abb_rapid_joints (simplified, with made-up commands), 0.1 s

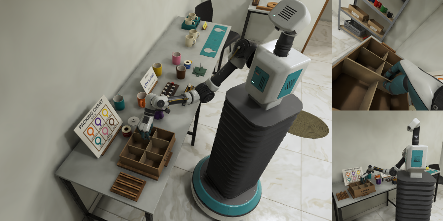R joints 28 10 76 37 -72 -40, 583 -224 97, 6 9 -99, 80 59 10, 0, tips 15 40 124, 25 51 126, 6 53 125, -10 43 56, -22 42 51. Torso joints 444. Base. Camera 907 563 1227, -34 -60 -73, -88 48 1
MoveAbsJ [28.2,10.1,75.9,37.4,-71.7,-39.6], v10, fine, tool0;
g_MoveTo 0.0;
Set_thumb [14.9,39.8,123.9];
Set_index [24.6,51.2,125.7];
Set_middle [6.0,53.3,124.8];
Set_ring [-10.3,42.9,56.0];
Set_little [-22.1,42.3,50.8];
Set_torso [444.3];
Set_base [0.0,0.0,0.0];

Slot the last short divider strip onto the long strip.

MoveAbsJ [28.0,10.0,74.7,37.5,-70.6,-40.4], v60, fine, tool0;
Set_thumb [18.2,58.7,116.1];
Set_index [21.4,40.8,121.4];
Set_middle [5.1,44.2,119.9];
Set_ring [-10.6,42.4,55.9];
Set_little [-21.7,42.3,50.7];
